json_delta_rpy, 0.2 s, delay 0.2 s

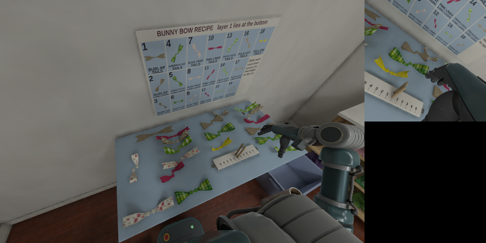R 287 -484 1156, 0 0 -100, 100 0 0, 96, tips 15 -12 123, 21 106 124, 4 106 125, -13 107 122, -28 104 102. Base. Head -17 49. Camera 125 -29 1634, 63 -19 -75, -30 -96 0

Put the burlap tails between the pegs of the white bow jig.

{"arm": {"grip": 0.87, "index": {"index_x": -4.0, "index_y": 0.0, "index_z": 0.0}, "middle": {"middle_x": 1.0, "middle_y": -44.6, "middle_z": -17.0}, "ring": {"ring_x": 0.0, "ring_y": -40.0, "ring_z": -6.0}, "little": {"little_x": 2.0, "little_y": -24.0, "little_z": 7.0}}}
